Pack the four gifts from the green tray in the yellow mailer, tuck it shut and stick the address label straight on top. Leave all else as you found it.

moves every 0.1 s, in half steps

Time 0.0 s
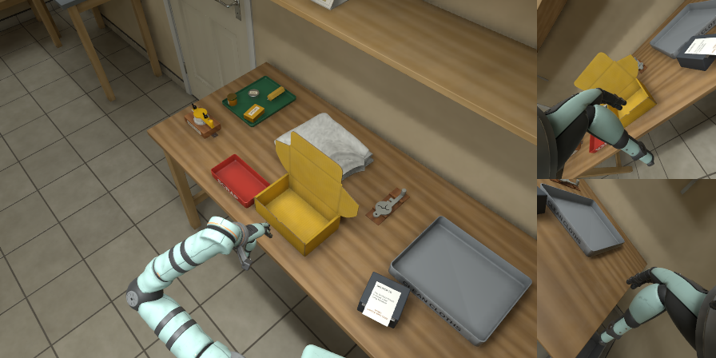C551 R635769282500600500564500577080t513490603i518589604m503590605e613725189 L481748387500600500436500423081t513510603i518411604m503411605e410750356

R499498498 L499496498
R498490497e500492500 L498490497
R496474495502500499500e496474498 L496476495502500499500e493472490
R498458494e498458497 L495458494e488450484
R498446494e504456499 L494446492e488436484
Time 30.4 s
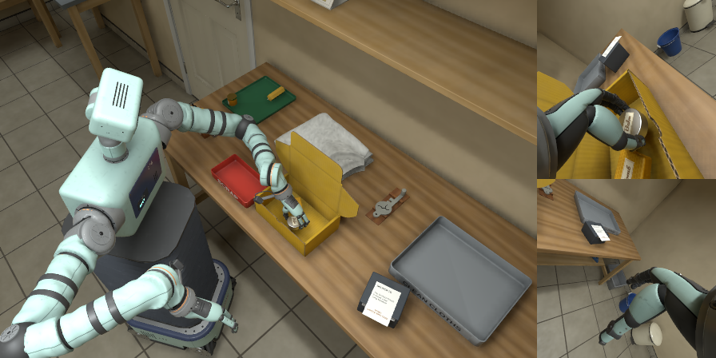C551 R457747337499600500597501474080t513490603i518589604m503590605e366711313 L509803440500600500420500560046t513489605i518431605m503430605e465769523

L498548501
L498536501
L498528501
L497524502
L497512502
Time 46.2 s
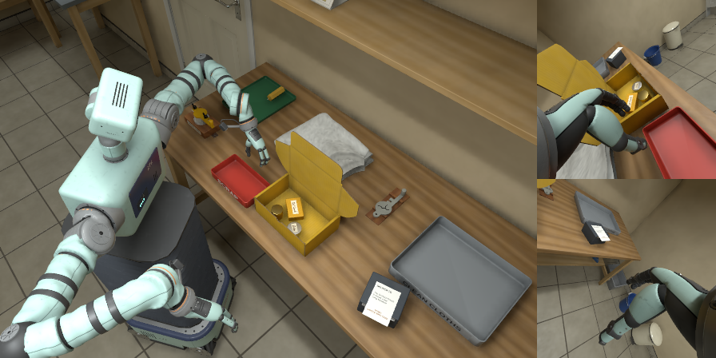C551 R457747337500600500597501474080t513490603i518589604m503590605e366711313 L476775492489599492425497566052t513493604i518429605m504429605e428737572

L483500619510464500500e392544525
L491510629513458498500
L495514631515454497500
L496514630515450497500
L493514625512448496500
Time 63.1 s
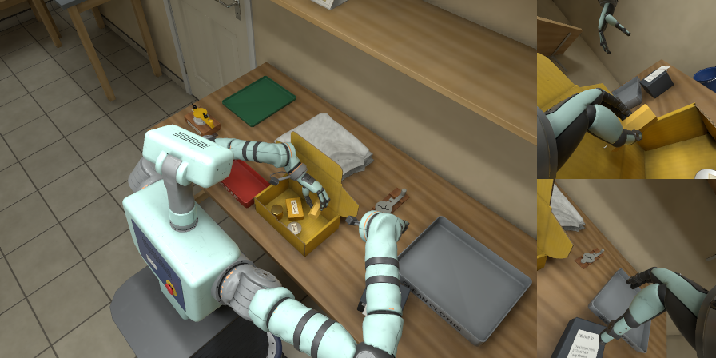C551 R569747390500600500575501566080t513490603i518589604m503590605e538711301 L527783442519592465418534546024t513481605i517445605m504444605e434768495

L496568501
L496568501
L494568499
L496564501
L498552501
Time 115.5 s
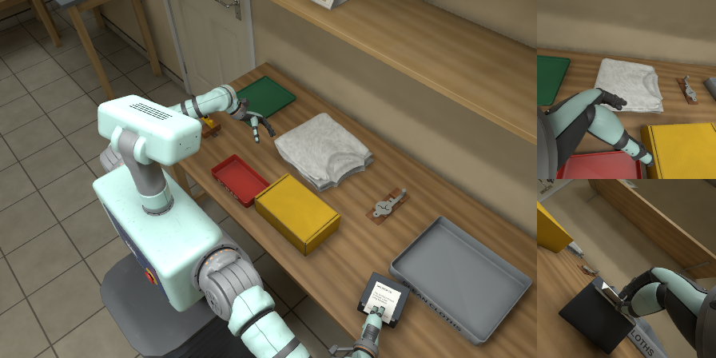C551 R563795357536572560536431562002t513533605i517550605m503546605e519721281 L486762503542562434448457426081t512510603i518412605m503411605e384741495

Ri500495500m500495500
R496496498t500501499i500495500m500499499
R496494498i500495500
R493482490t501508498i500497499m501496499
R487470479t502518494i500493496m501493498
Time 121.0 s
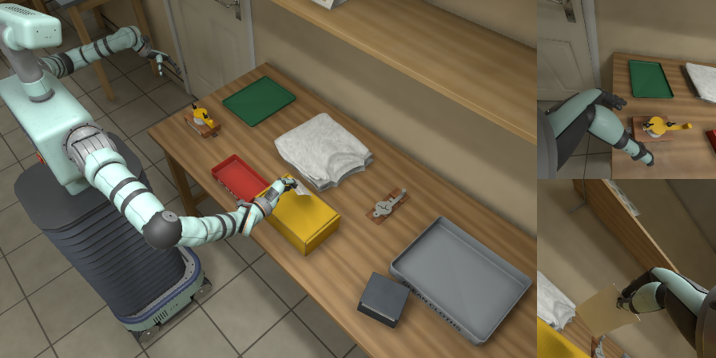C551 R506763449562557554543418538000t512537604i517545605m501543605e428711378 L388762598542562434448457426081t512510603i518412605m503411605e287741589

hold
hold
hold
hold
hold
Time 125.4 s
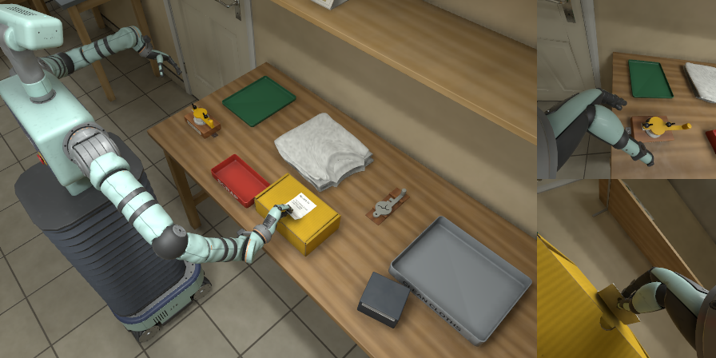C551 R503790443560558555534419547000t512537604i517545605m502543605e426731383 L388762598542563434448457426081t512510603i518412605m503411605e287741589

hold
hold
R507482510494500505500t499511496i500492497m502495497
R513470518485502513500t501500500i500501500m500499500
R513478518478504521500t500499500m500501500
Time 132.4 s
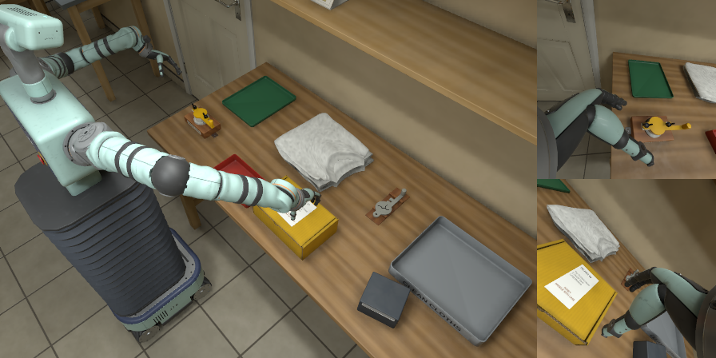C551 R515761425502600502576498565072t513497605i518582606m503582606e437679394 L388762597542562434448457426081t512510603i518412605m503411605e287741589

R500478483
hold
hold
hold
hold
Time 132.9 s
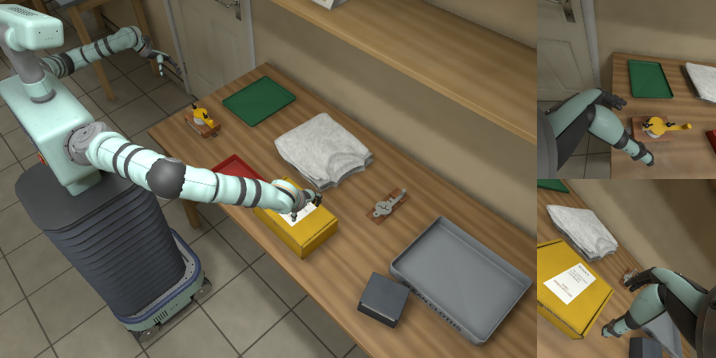C551 R515758422502600501576498565072t513497605i518582606m503582606e436679392 L389762598542562434448457426081t512510603i518412605m503411605e287741589

hold
R497496500
hold
hold
hold
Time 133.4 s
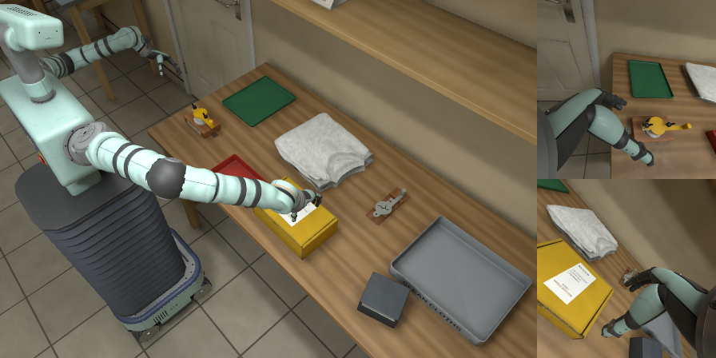C551 R515758422502600501576498565072t513497605i518582606m503582606e436679392 L388762598542563434448457426081t512510603i518412605m503411605e287741589

hold
hold
hold
hold
hold
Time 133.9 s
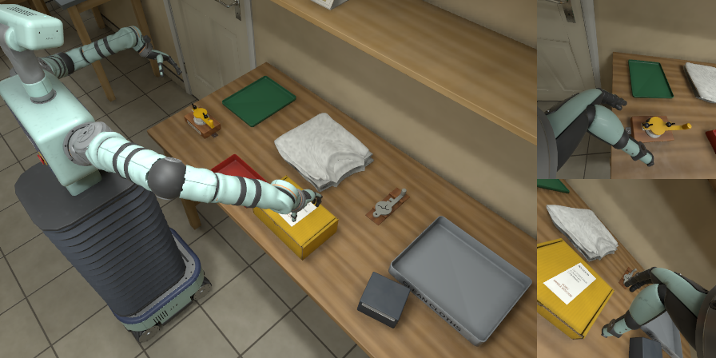C551 R515758422502600501576498565072t513497605i518582606m503582606e436679392 L389762598542563434448457426081t512510603i518412605m503411605e287741589

done
